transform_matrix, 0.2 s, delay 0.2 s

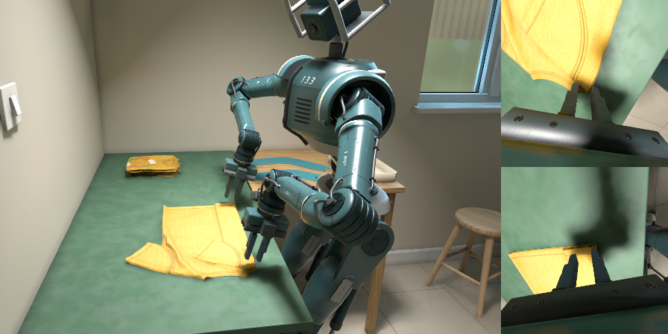R 281 -210 46, 27 -1 -96, -96 -1 -27, 25. L 276 188 43, 28 0 -96, -96 -2 -28, 22. Base. Camera 467 1126 616, -17 -93 -33, -98 17 3
right matrix: 0.003 -0.962 0.273 0.281 -1.000 -0.005 -0.008 -0.210 0.009 -0.273 -0.962 0.046; gripper: 0.025
left matrix: 0.020 -0.959 0.284 0.276 -1.000 -0.021 0.001 0.188 0.005 -0.284 -0.959 0.043; gripper: 0.022
base: 0.000 0.000 0.000

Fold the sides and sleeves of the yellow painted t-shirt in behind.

right matrix: 0.004 -0.989 0.146 0.293 -1.000 -0.006 -0.008 -0.208 0.009 -0.146 -0.989 0.069
left matrix: 0.019 -0.989 0.148 0.287 -1.000 -0.020 -0.003 0.189 0.006 -0.148 -0.989 0.067; gripper: 0.026
